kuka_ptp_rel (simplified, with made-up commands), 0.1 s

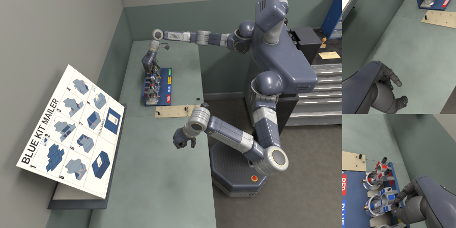R joints 38 78 -62 52 88 -76 -44, 647 -253 159, 0 0 -100, 63 77 0, 2, tips 14 34 125, 17 57 126, 7 45 72, -10 41 65, -21 40 57. L joints 78 87 -63 96 92 -96 -7, 419 372 241, -24 11 -96, -88 40 26, 12, tips 15 -27 124, 15 -65 125, 7 -43 74, -10 -40 66, -22 -39 60. Torso joints 590. Base. Camera 410 880 1074, 8 -64 -77, -100 -2 -9

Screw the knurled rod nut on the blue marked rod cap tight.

R: GRIP(6.3)
R: SET_thumb({thumb_x 0.1, thumb_y -2.4, thumb_z 0.1})
R: SET_index({index_x -0.4, index_y 2.3, index_z 0.0})
L: GRIP(11.7)
